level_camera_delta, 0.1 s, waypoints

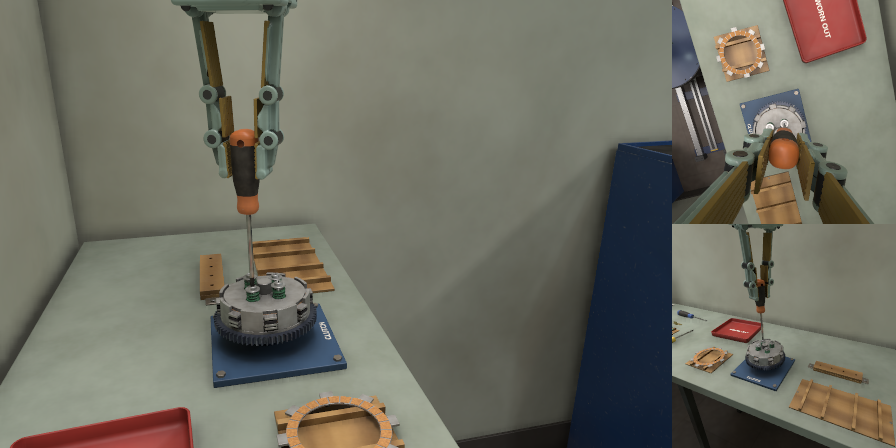R -108 125 622, 0 100 0, -99 0 15, 31. Base. Camera 395, 0 32 95, 100 0 0

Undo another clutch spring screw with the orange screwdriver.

R502502501500459500491 B500500500
